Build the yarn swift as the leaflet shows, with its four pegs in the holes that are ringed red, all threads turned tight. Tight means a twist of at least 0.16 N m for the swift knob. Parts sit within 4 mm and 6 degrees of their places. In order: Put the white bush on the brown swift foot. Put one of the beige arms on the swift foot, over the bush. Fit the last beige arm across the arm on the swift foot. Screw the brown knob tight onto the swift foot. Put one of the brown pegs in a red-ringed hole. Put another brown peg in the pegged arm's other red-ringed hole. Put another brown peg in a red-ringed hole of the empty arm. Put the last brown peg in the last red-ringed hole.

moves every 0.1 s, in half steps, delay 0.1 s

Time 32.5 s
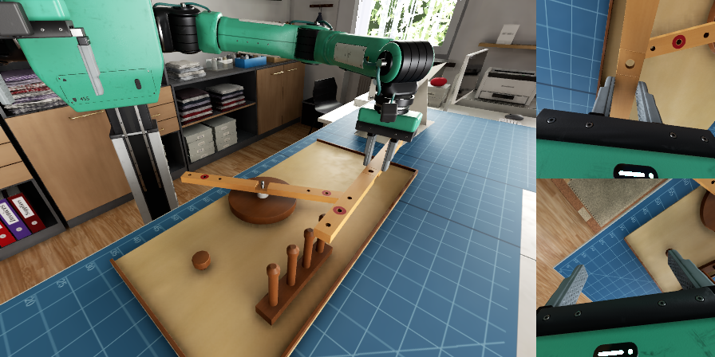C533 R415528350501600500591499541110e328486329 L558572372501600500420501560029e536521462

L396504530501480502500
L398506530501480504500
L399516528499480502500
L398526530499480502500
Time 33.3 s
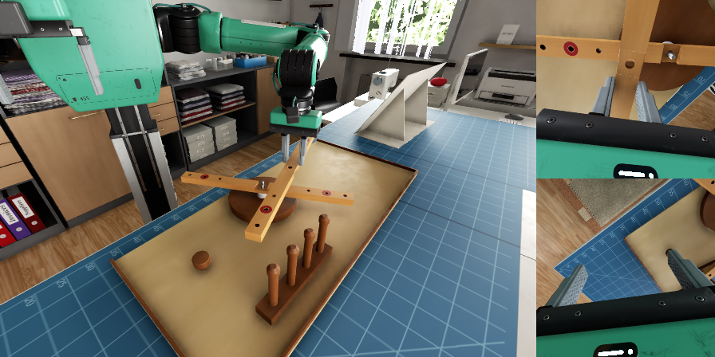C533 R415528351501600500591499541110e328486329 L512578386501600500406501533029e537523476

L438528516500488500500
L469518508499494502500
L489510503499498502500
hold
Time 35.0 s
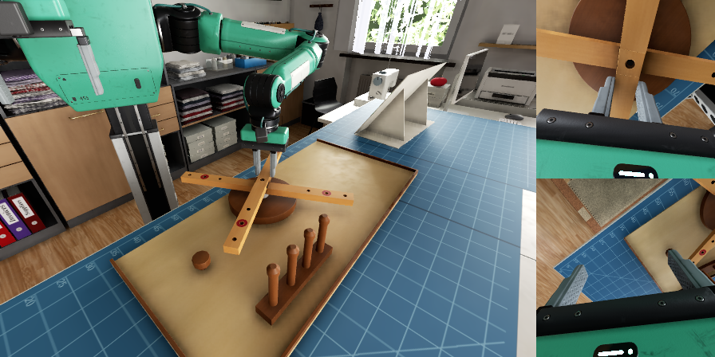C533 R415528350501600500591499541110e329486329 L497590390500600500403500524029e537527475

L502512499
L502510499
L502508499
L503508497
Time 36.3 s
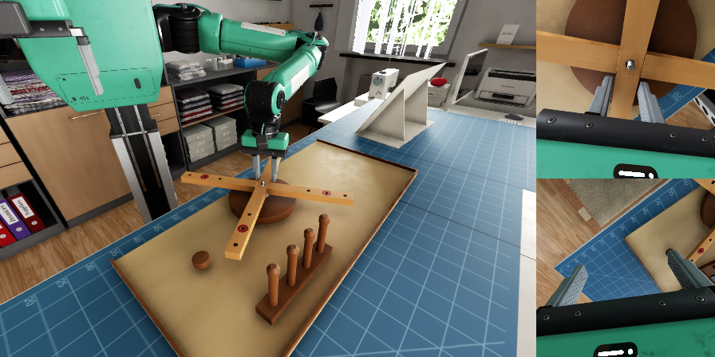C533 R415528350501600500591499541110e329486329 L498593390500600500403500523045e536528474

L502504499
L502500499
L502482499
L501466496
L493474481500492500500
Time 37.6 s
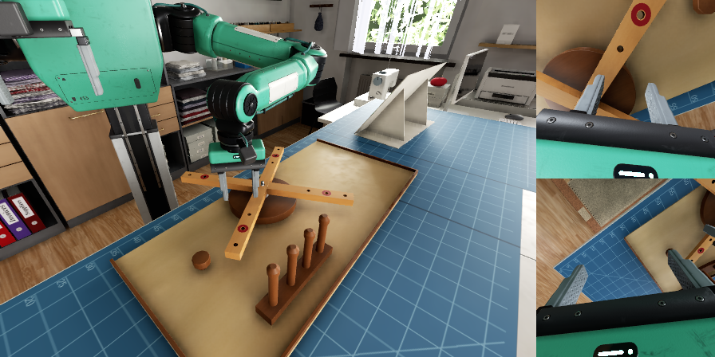C533 R415528350501600500591499541110e329486329 L482587361500600500402500480056e529533442

L451516399498458499500
L454532404498460499500
L458544412498462499500
L471538438498474499500
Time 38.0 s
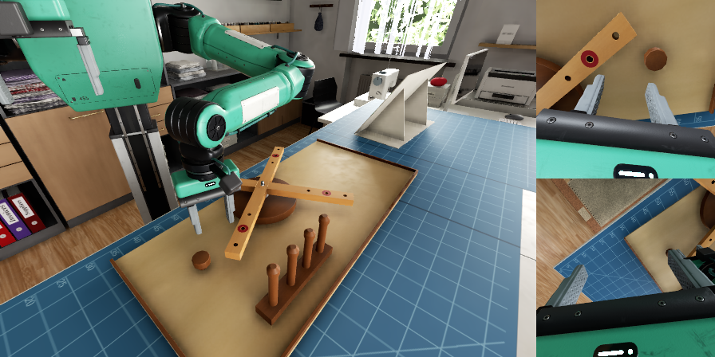C533 R415528350501600500591499541110e329486329 L471590339500600500413500450056e516537421

L484524467498486499500
L497512487
hold
hold
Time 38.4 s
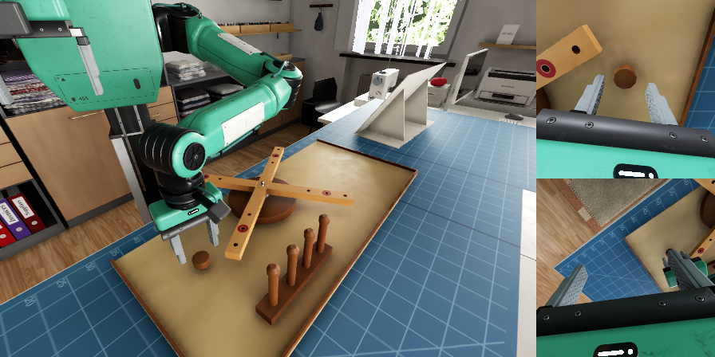C533 R415528350501600500591499541110e329486329 L466595330501600500421500439056e509540413

L502506499
hold
hold
L502512499502498501500
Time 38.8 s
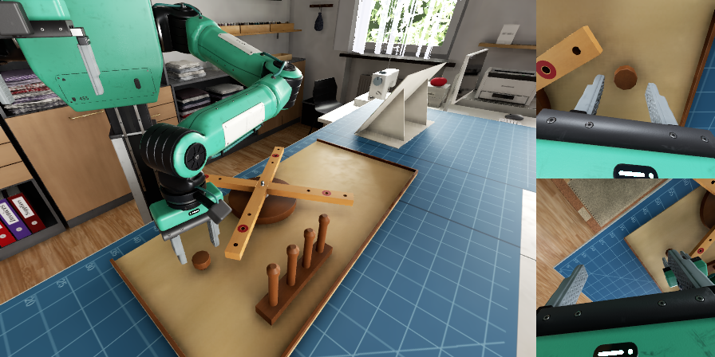C533 R415528350501600500591499541110e329486329 L466596330501600500421500439056e509540413

L502524501
L502538501499498502500
L502544499
L502532499
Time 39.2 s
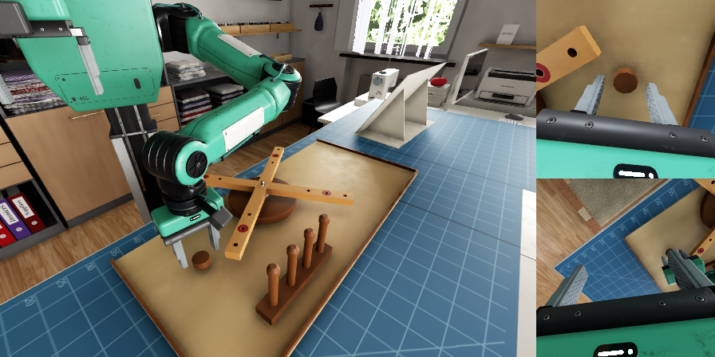C533 R415528350501600500591499541110e329486329 L466600330500600500422500438056e509542414

L502514499
hold
L502506499500500500474
hold
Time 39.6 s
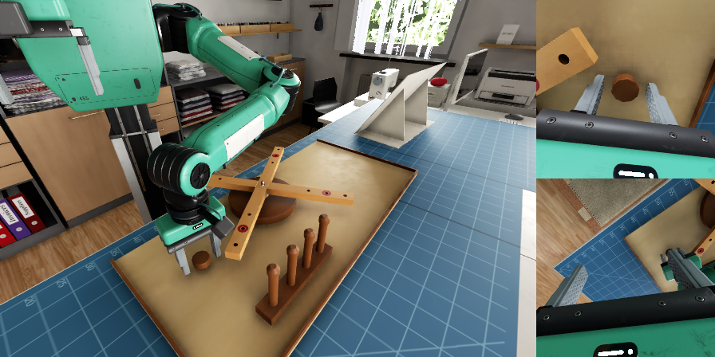C533 R415528350501600500591499541110e329486329 L466604330500600500422500438056e508543414

L502504499
hold
hold
L502504499500500500495
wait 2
L502492499
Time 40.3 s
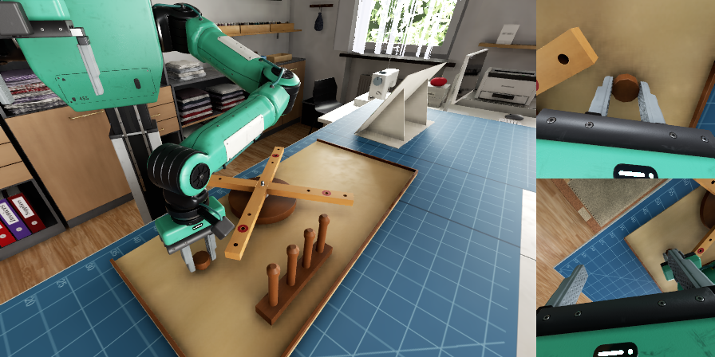C533 R415528351501600500591499541110e329486329 L466604330500600500422500438034e508543414

L504478501500498500500
L513454514500486500500
L521430531502472501500
L537420554502452501500
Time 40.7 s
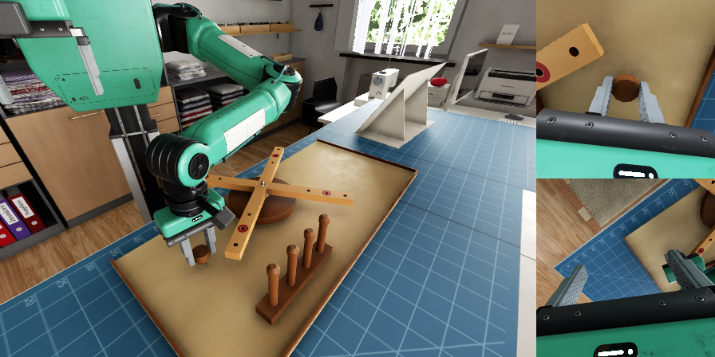C533 R415528350501600500591499541110e329486329 L466598332500600499425500434034e510541415

L546424575502434501500
L552442583500424500500
L553464585502422501500
L553484585502422501500
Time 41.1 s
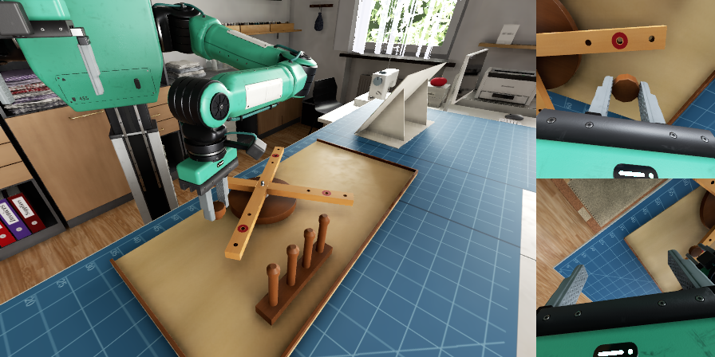C533 R415528351501600500591499541110e329486329 L475581347501600499462499408034e522536428

L551500585502422501500
L553506585502422501500
L552504583502424501500
L550504580502426501500
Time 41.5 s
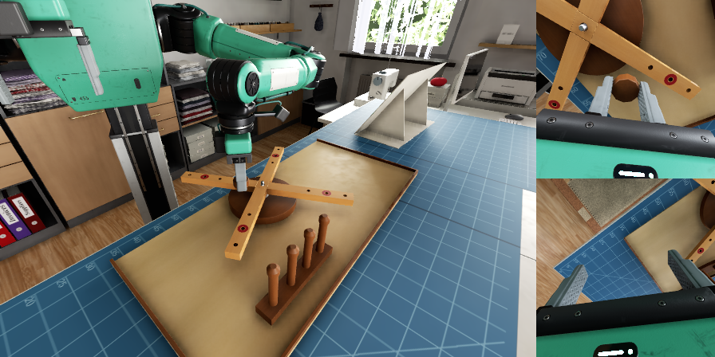C533 R415528350501600500591499541110e329486329 L486579366500600500520500402034e530536448

L546504575502432501500e521480576
L533504553500452500500
L520504526500474500500
L508506508502488501500
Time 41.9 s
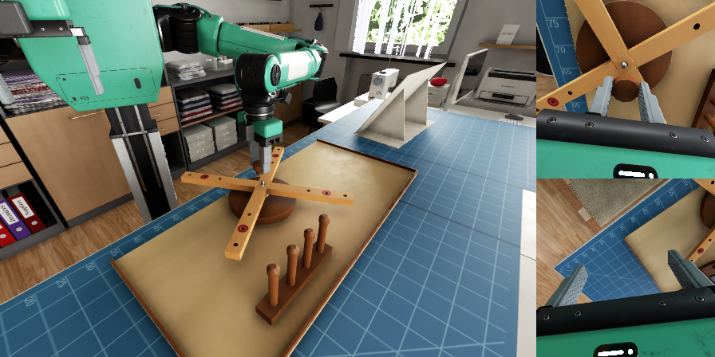C533 R415528351501600500591499541110e329486329 L495579382500600500563499423034e535533466

L504504499
hold
hold
L502512501
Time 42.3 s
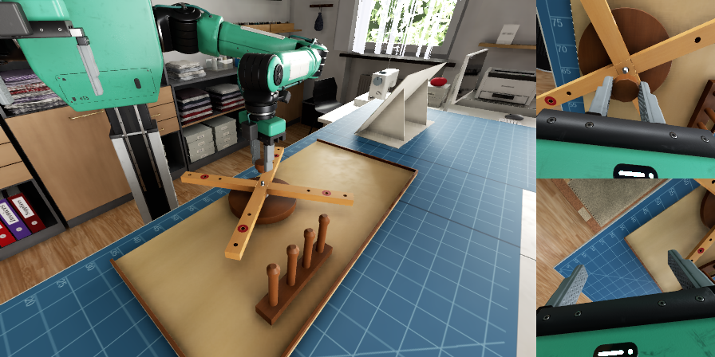C533 R415528350501600500591499541110e328486329 L496579383500600500567500426034e535532467

L502520499
L502532499
L502540499
L502538499
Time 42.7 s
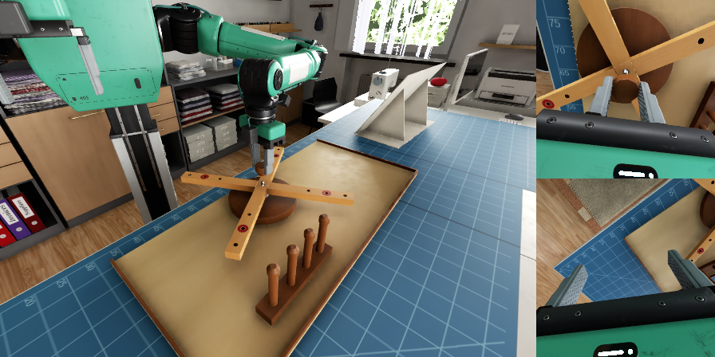C533 R415528351501600500591499541110e329486329 L496582383500600500567500426034e535534467

L502530499
L502520499
L503510497
L503510497
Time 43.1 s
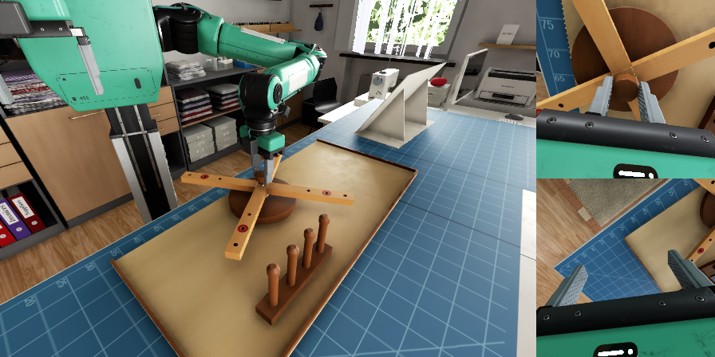C533 R415528351501600500591499541110e329486329 L496588383500600500567500426034e534536468

hold
hold
L503510497499534502500
L503510497499570502500
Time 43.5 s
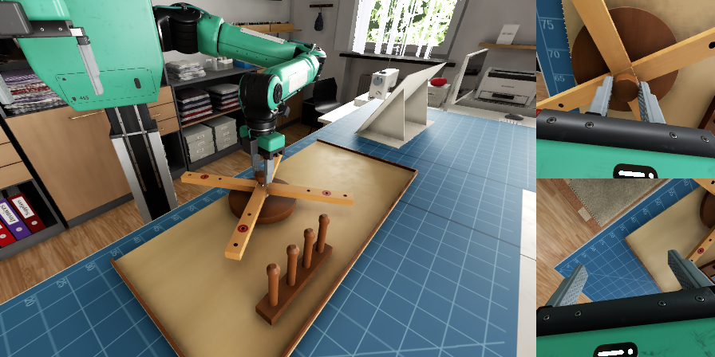C533 R415528351501600500591499541110e329486329 L496588383500600500565500424034e534536468

L503510497499594502500
L503510497499610502500e502486492
L502510499499618502500
L502510499501620502500
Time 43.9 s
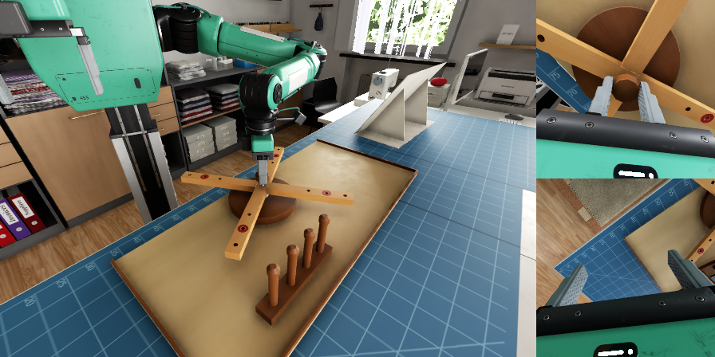C533 R415528351501600500591499541110e329486329 L496588383501600500497500400034e535534467

L502510499501618502500
L502508499499620502500
L502508499499618502500
L502508499501618502500e503484490
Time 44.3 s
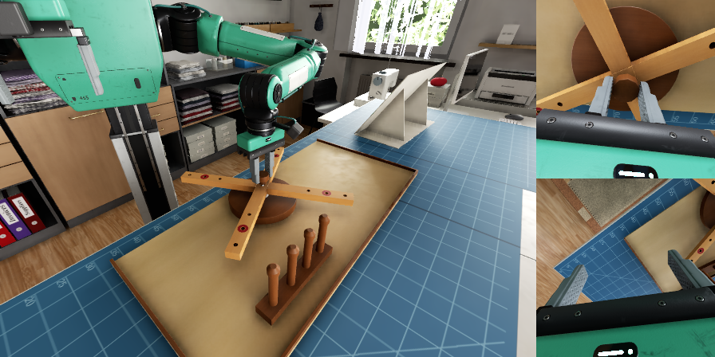C533 R415528351501600500591499541110e329486329 L496588383501600500420500440034e535533467

L502508499501620502500
L502508499499620502500
L504508499499618502500
L504508499501618502500
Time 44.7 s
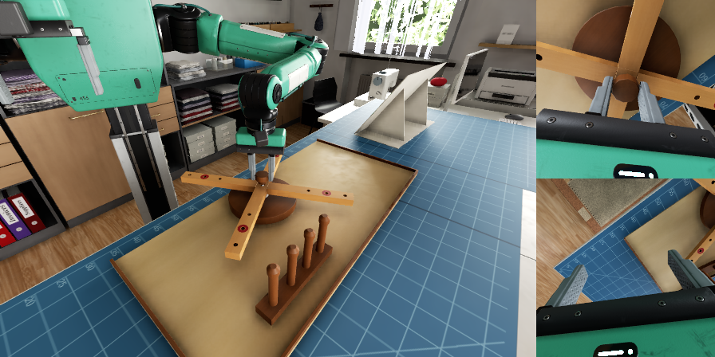C533 R415528351501600500591499541110e329486329 L495588383501600500403501524034e535530467

L504508499501620502500
L504508499501620502500e502486492
L504508499501618502500e502484492
L504508499501618502500
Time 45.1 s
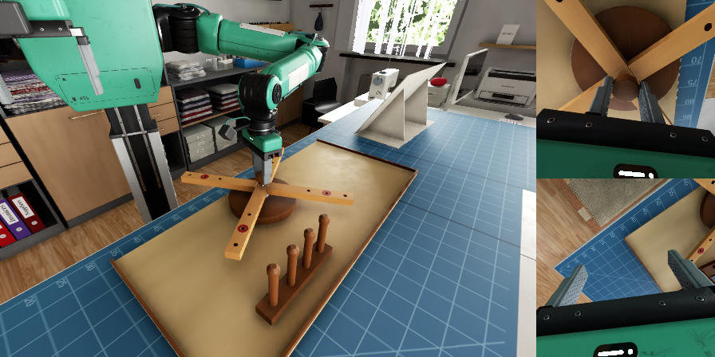C533 R415528351501600500591499541110e329486329 L495588383501600500458500591034e536529467

L504508499501620502500
L505508497502620501500
L505508497502620501500
L505508497502618501500
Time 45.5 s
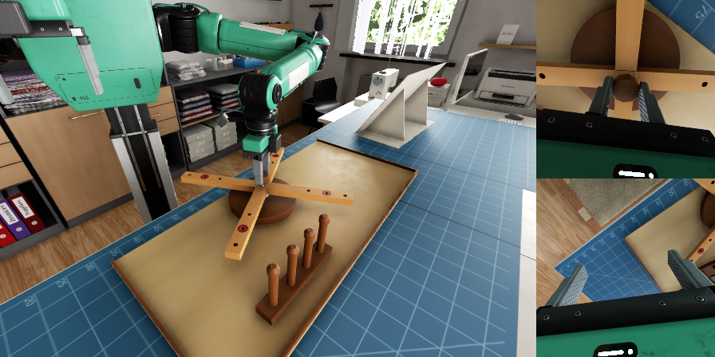C533 R415528351501600500591499541110e329486329 L495588383500600500545500589034e536527467

L505508497502618501500e502486492
L505508497502618501500e502486492
L505508497502604501500e501488490
L505508497502584501500
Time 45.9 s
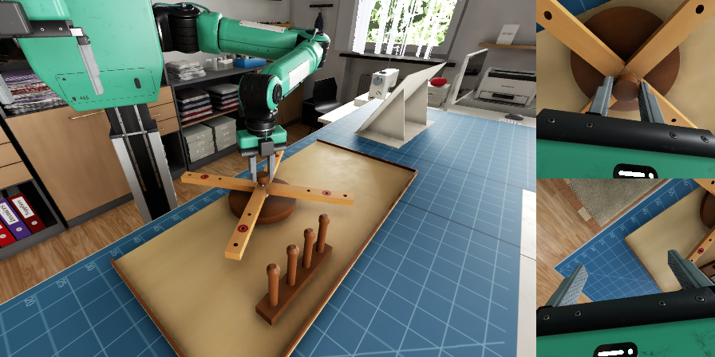C533 R415528351501600500591499541110e329486329 L495588383500600500597500524034e536526466

L505508497500550500500
hold
hold
hold
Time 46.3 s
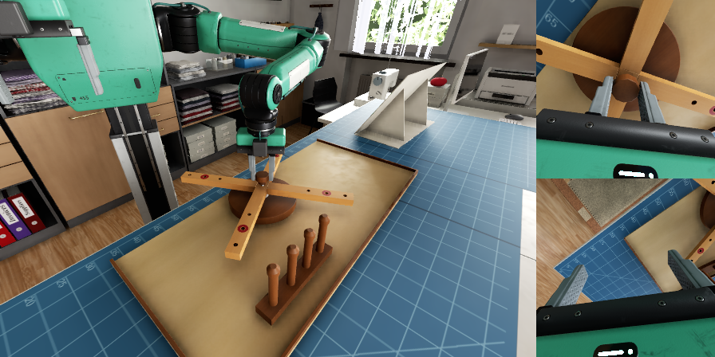C533 R415528351501600500591499541110e329486329 L495588383500600500600500494034e536525466

L503508497500468500510
L503508497500430500500
L503504497500406500500
L502502499500392500500
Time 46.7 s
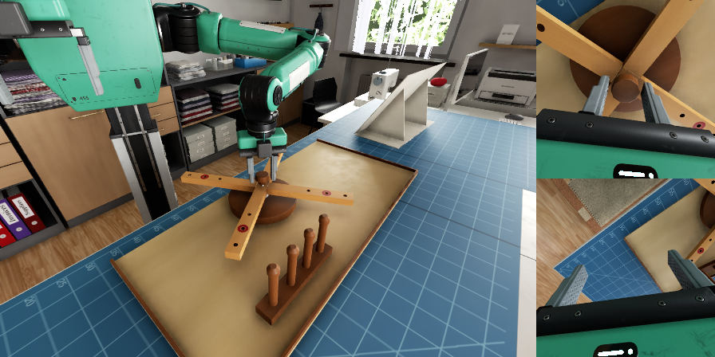C533 R415528350501600500591499541110e329486329 L496589383500600500593500538044e536526466

L502504501500386500500
L502504499500382500500
L504504499501382498500e500498494
L504504499501384498500
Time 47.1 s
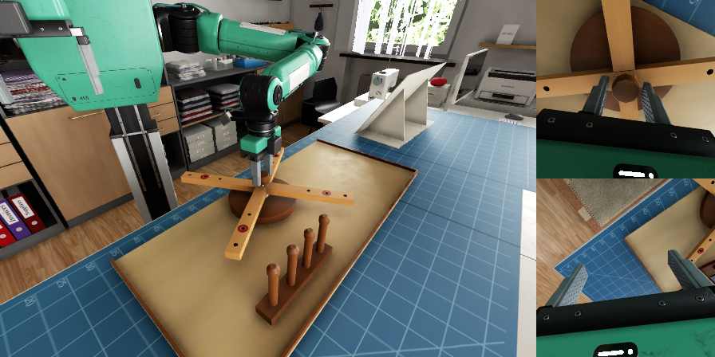C533 R415528351501600500591499541110e329486329 L496589383500600500530500595044e536528466

L503504497500382500500
L502504499500382500500
L502504499500384500500
L502504499500382500500
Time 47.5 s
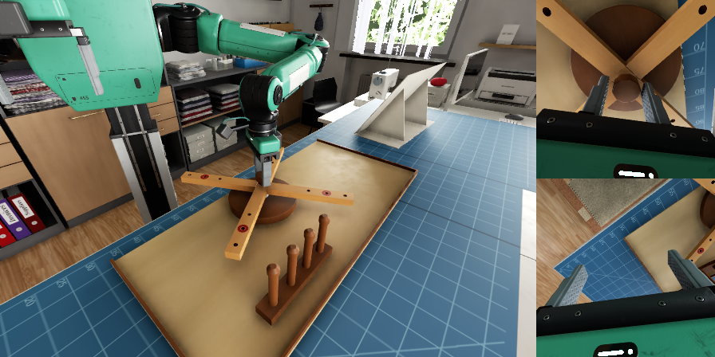C533 R415528350501600500591499541110e329486329 L496589383500600500454500589044e536529467

L502504499501384498500e500500494
L502504499501384498500
L502504499500384500500
L502504499500382500500
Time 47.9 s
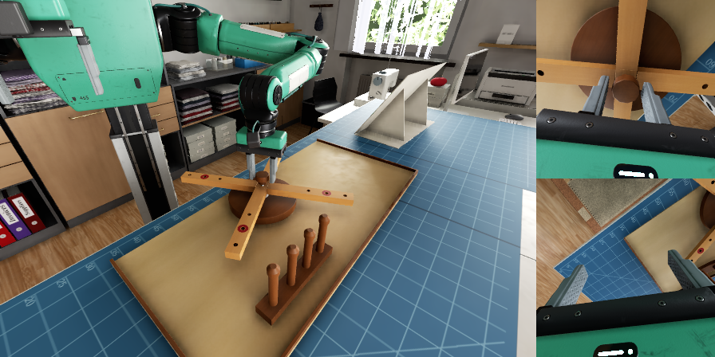C533 R415528350501600500591499541110e329486329 L496589383500600500402500521044e535530467

L504504499501384498500
L502504499501384498500e500500494
L502504499500384500500
L502504499500384500500
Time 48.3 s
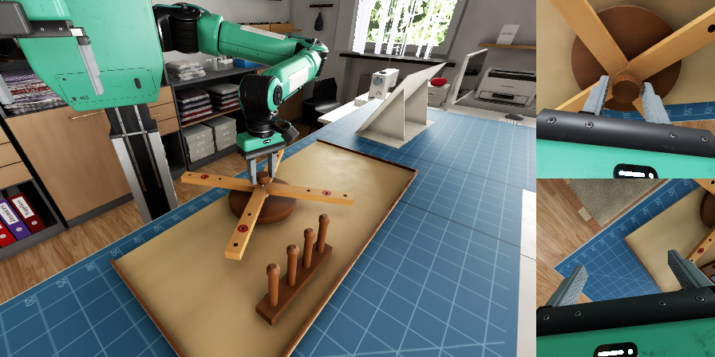C533 R415528351501600500591499541110e329486329 L496589383500600500422500437044e535532467

L504504499501382498500
L502504499501386498500
L502504499500398500500
L502504499500424500486
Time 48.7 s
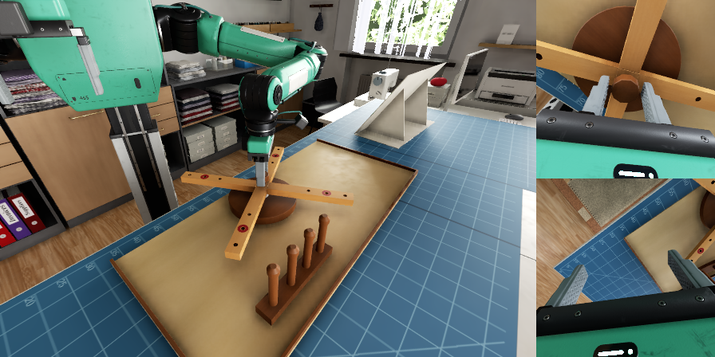C533 R415528351501600500591499541110e329486329 L496589383500600500497500400044e535534468

L502504499500486500500e500494492
L502504499500550500500
L502504499502590501500
L502504499501610502495
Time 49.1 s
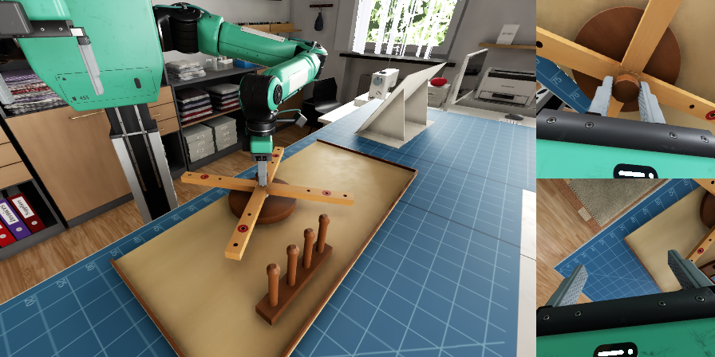C533 R415528350501600500591499541110e329486329 L496589383500600500483500402035e535534467

L502504499499616502500
L502504499499616502500e502488492
L502504499501618502500
L502504499501616502500
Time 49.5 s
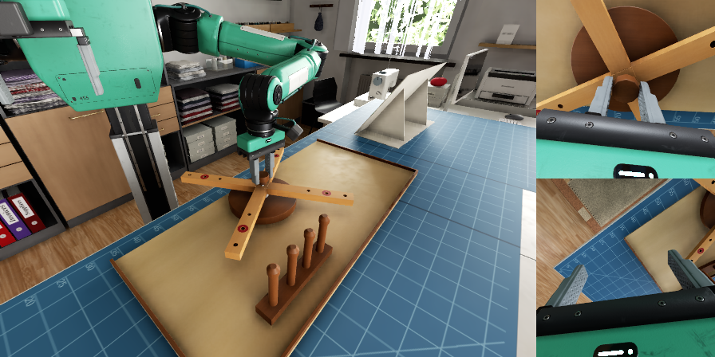C533 R415528350501600500591499541110e329486329 L496589383501600500419501442035e535532467

L502504499499618502500
L502504499499618502500e502484492
L504504499501618502500
L504504499501618502500
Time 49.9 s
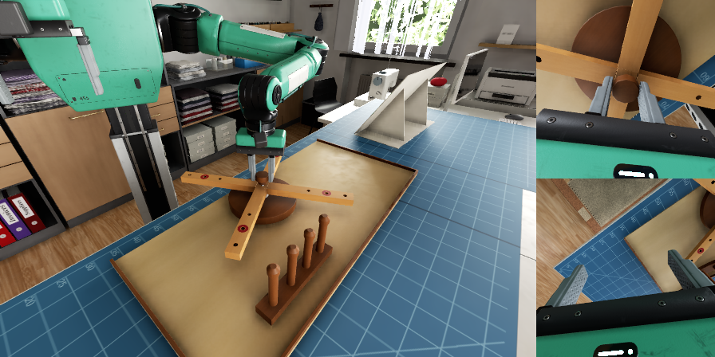C533 R415528351501600500591499541110e329486329 L495589383501600500404501527035e535531467

L504504499501616502500
L504504499501616502500
L504506499501616502500
L504506499501616502500e502484492
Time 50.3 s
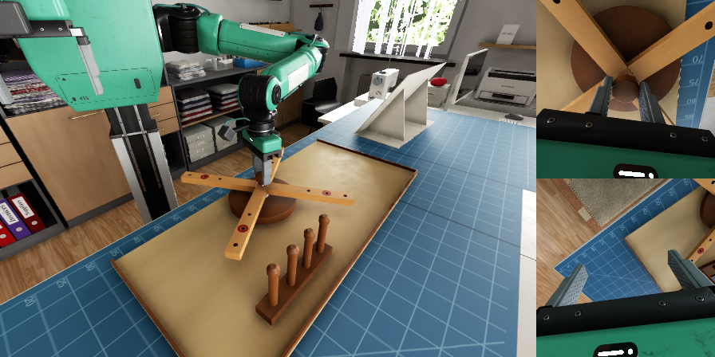C533 R415528351501600500591499541110e329486329 L495589383501600499470501595035e536529467

L504506499501618502500
L505506497502616501500
L505506497502616501500
L505506497502618501500
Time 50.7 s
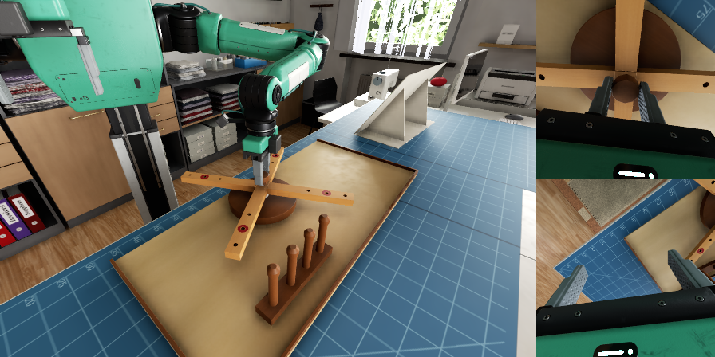C533 R415528351501600500591499541110e329486329 L495589383500600499546500589035e536527467

L505504497502616501500
L505504497502616501500
L505504497502602501500e502486492
L505504497500582500500
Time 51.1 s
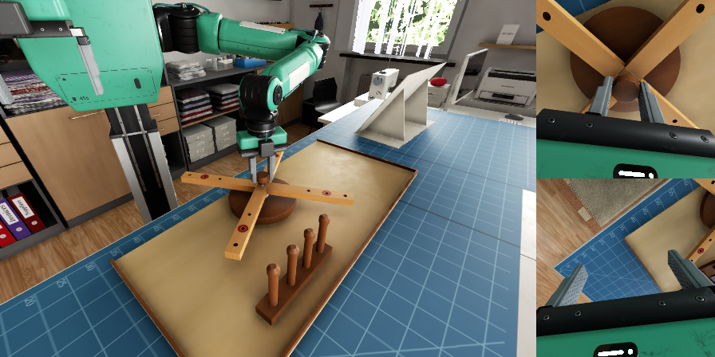C533 R415528351501600500591499541110e329486329 L495589383500600500597500523035e536526467

L503504497500546500500
hold
L503504497500502500500
hold
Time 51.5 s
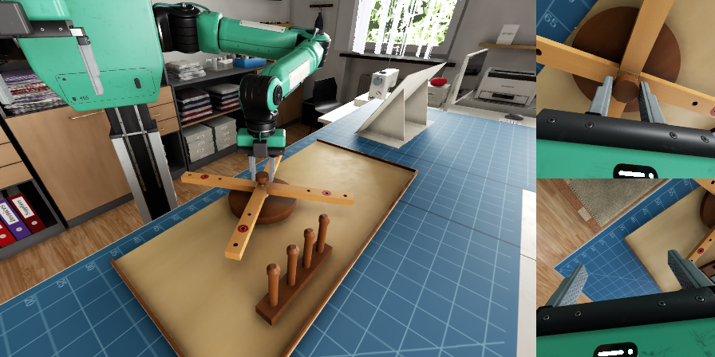C533 R415528351501600500591499541110e329486329 L495589383500600500600500494035e536525466

L503504497500494500510
L503504497500466500500
L503504497500434500500
L502504499500408500500
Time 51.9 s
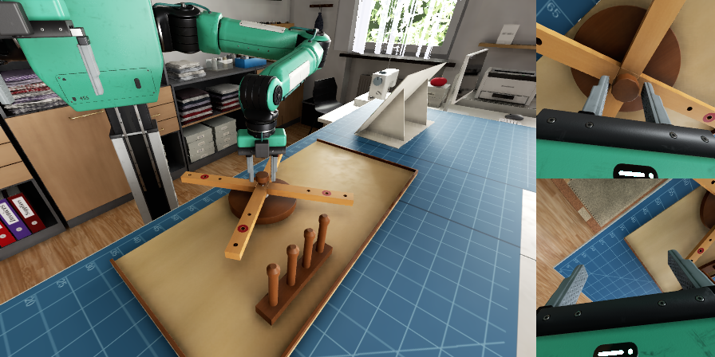C533 R415528350501600500591499541110e329486329 L496589383500600500598500519045e536526466

L502506501500392500500
L504504499500384500500e499502496
L504504499500382500500
L502504499500384500500
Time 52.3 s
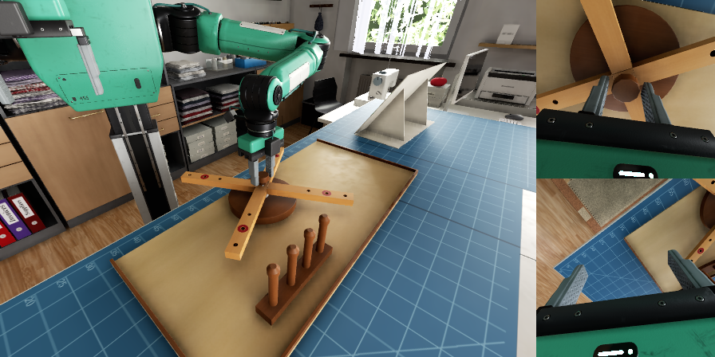C533 R415528351501600500591499541110e329486329 L496589383500600500559500581045e536527467

L502504499500384500500e498500491
L502504499500382500500
L502504499500382500500
L502504499500384500500
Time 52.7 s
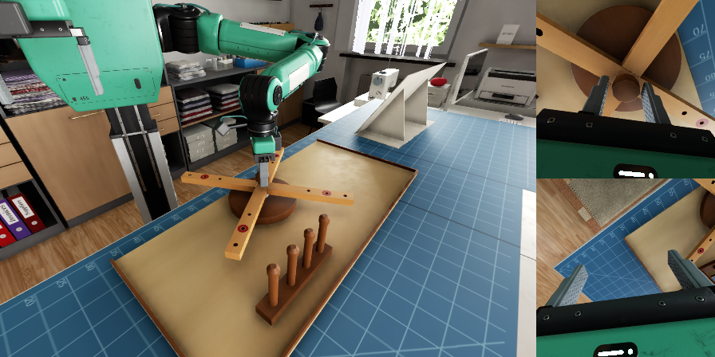C533 R415528350501600500591499541110e329486329 L496589383500600500464500593045e536529467

L502504499500382500500
L502504499500382500500
L502504499500382500500e498498491
L502504499500384500500
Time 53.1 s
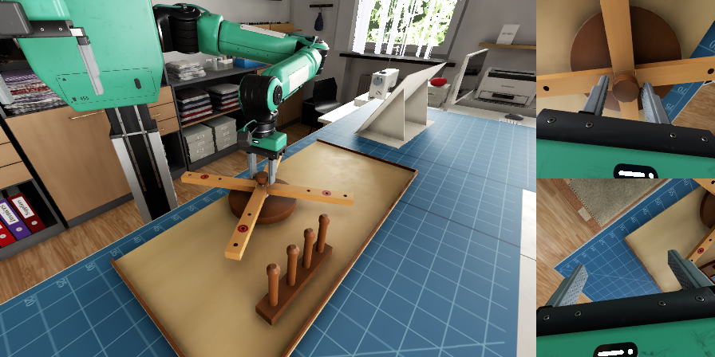C533 R415528350501600500591499541110e329486329 L495589383500600500409500541045e536530467

L504504499501382498500
L504504499502382501500
L503504497500384500500
L502504499501384498500
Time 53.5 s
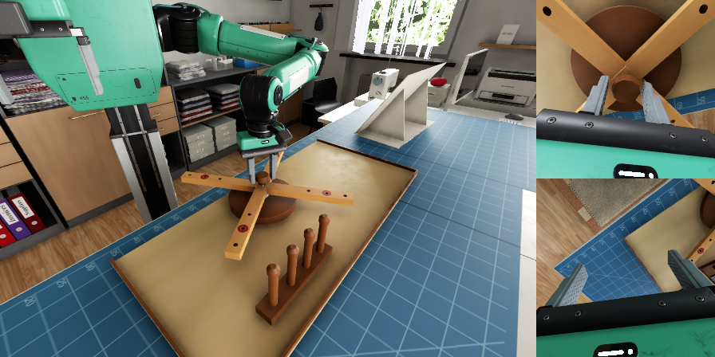C533 R415528351501600500591499541110e329486329 L496589383500600500411500455045e535532467

L502504499501382498500
L502504499500382500500e500500494
L502504499500386500500
L502504499500400500500
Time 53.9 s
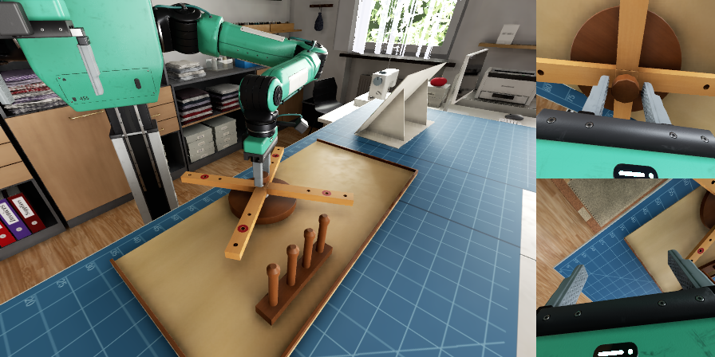C533 R415528350501600500591499541110e329486329 L496589383500600500479500402045e535533467

L502504499500424500485
L504504499500486500500
L502504499500550500500
L502504499502592501500
